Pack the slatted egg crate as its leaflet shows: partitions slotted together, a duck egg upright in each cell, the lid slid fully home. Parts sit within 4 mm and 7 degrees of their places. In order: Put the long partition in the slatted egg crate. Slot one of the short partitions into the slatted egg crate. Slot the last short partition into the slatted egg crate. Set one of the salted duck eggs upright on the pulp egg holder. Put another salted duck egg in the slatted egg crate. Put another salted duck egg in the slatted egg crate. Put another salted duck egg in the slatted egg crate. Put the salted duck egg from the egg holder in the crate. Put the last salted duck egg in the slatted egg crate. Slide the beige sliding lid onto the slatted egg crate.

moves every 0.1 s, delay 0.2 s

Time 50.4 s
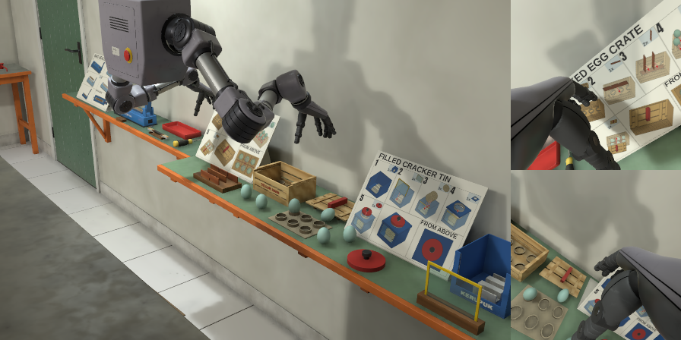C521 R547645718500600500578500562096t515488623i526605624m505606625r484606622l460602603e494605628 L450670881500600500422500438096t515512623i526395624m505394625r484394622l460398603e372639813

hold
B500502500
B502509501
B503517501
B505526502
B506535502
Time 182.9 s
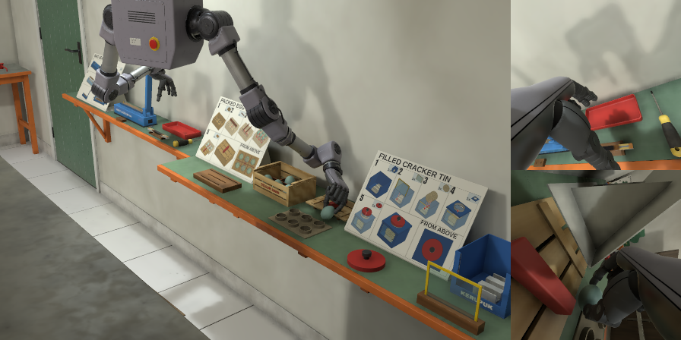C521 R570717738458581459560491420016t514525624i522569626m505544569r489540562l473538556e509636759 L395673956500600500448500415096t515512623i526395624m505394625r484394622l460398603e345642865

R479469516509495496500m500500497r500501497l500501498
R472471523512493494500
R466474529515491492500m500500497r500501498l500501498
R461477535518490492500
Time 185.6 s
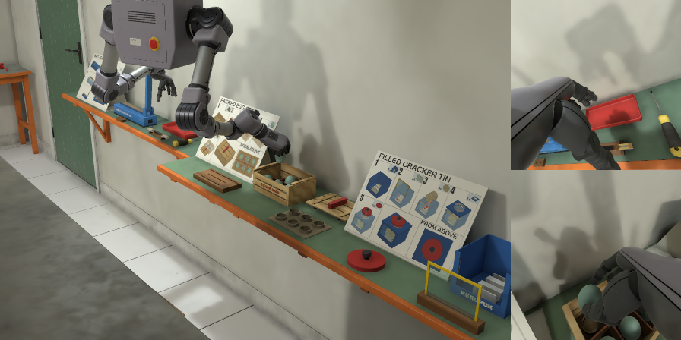C521 R527692812513585551597500474017t516525625i522569626m505545563r488543556l472540551e449632730 L395673956500600500448500415096t515512623i526395624m505394625r484394622l460398603e345642865

R500534499
R500532500
R500531500
R500527500
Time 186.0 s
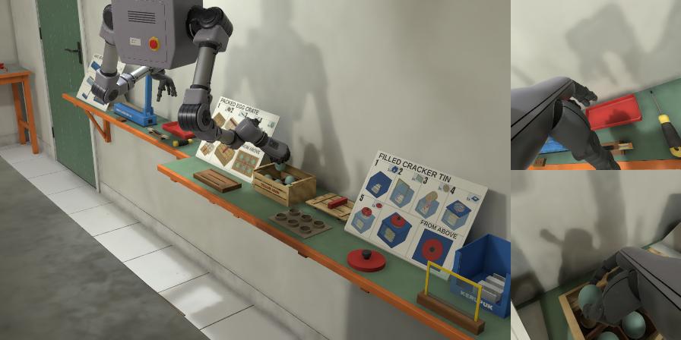C521 R527702811512585551597500478017t515525624i522569626m505545563r488543556l472540551e451633732 L395673955500600500448500415096t515512623i526395624m505394625r484394622l460398603e345642865

R500520499
R500512500
R500506499
hold
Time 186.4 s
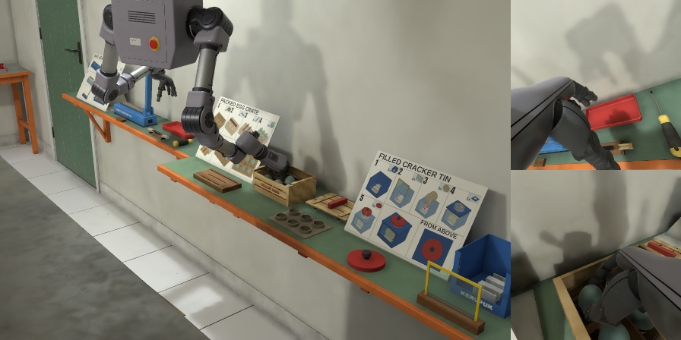C521 R527714811512585551597500478017t514525624i522569626m505545563r488543556l472540551e454636735 L395673956500600500448500414096t515512623i526395624m505394625r484394622l460398603e345642865

R500500500
hold
Rt502509498i499491498
Rt501503499i500497499
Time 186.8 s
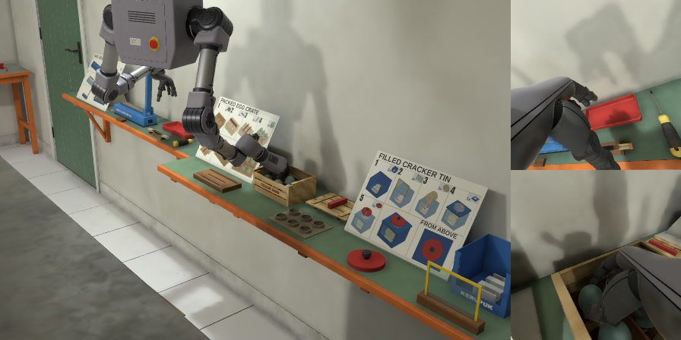C521 R527716811512585551597500478017t514525624i522569626m505545563r488543556l472540551e454637736 L395673956500600500448500415096t515512623i526395624m505394625r484394622l460398603e345642865

Rt500499500i500501500
hold
Rt500499500i500501500
Ri500501500
Rt500498500i500502500
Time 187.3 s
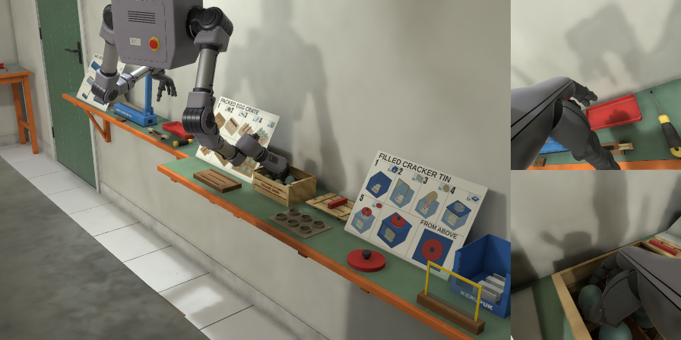C521 R527716811512585551597500478020t514523624i523571626m505545563r488543556l472540551e454637736 L395673956500600500448500415096t515512623i526395624m505394625r484394622l460398603e345642865

hold
R500499500t500498500m500500501r500499501l500500501
R500490500m500499505r500498504l500499504
R500479500t501499500i500499500m500500506r500499505
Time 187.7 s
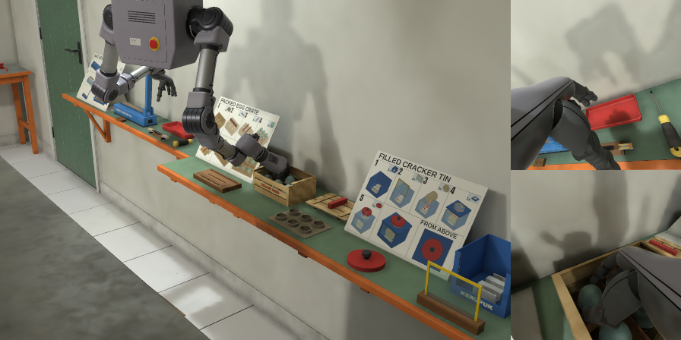C521 R527716811512585551597500478022t514521624i523573626m505545563r488543556l472540551e454637736 L395673956500600500448500415096t515512623i526395624m505394625r484394622l460398603e345642865

R500470500m500500506r500499505l500499504
R501464501m500500506r500499505l500499504
R501469501m500499505r500499505l500499504
R500478501r500499504l500499503
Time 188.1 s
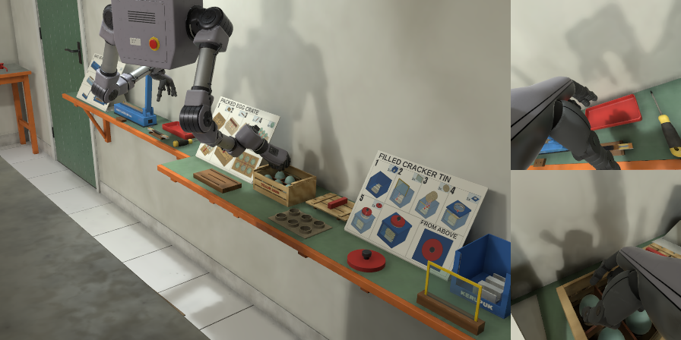C521 R527705811511585551597500478022t515521624i523572626m505544569r488541561l473539555e452634733 L395673956500600500448500415096t515512623i526395624m505394625r484394622l460398603e345642865

R500488500m500500502l500499502
R500497500
hold
hold
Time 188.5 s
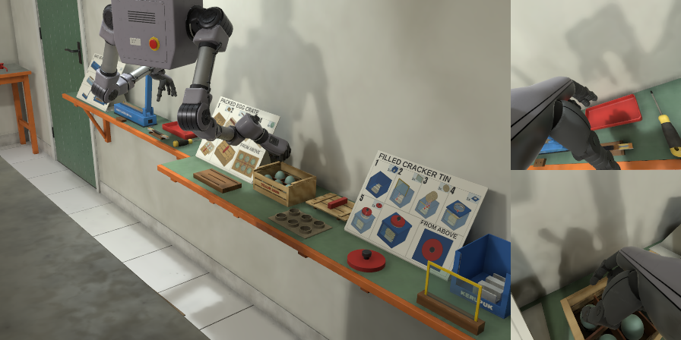C521 R527697811511585551598500478022t515520624i523572626m505543574r489540566l473538559e451632730 L395673956500600500448500415096t515512623i526395624m505394625r484394622l460398603e345642865

hold
Rt500497501i500505501m500500504
Rt500487502i501515502m500505523
Rt500476500i503527500m500528543
Rt500473498i503526498m500552544
Rt500480497m500555526
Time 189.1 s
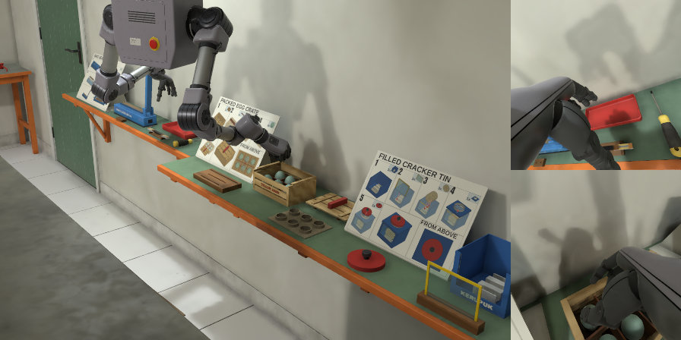C521 R527697811511585551597500478029t515516626i523578627m505543582r489540566l473538559e451632730 L395673956500600500448500415096t515512623i526395624m505394625r484394622l460398603e345642865

Ri501508498m500537508
Rt500496499m500517500
hold
R501500499t500501501i500498501m500498500
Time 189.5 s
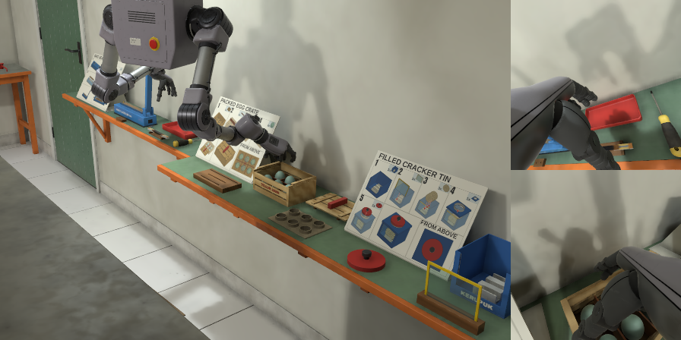C521 R527697811511585551597500478096t515489623i526604625m505601626r489540566l473538559e451632730 L395673956500600500448500415096t515512623i526395624m505394625r484394622l460398603e345642865

R509499491498503501500t500505502i499494501m500493500
R518499481495507503500t500508501i499491500m500490500
R528499471492510505500t500510501i499490500m500490500
R534499463490512506500t500510500i499491499m500489500
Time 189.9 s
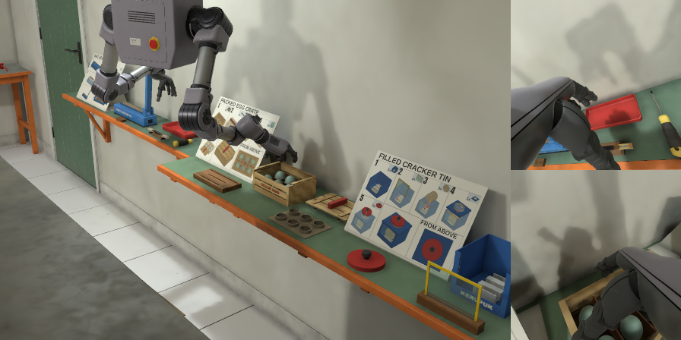C521 R529697810512586550597501476096t515490624i526602626m505603625r489540566l473538559e453632729 L395673956500600500448500415096t515512623i526395624m505394625r484394622l460398603e345642865

R539499459489514506500t500511500i499491500m500489500
R540499458488515506500t500511500i499490500m500489500
R540499459488515506500t500511500i499489500m500489500
R541500458488515506500t500511500i499489500m500489500
